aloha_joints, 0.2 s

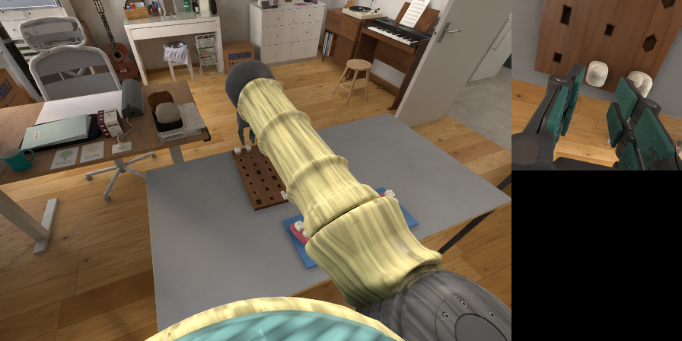R joints 99 6 -26 47 30 -57 -17, 961 -476 87, 0 0 -100, 19 98 0, 37. Torso joints 740. Base. Head -30 45. Camera 121 -41 811, 61 -35 -71, -50 -87 0
[1.729, 0.109, -0.457, 0.825, 0.530, -0.987, -0.303, 0.33, 0.740, 0.000, 0.000, 0.000, -0.523, 0.784]

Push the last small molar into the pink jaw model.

[1.730, 0.109, -0.457, 0.824, 0.529, -0.989, -0.304, 0.33, 0.740, 0.000, 0.000, 0.000, -0.525, 0.784]
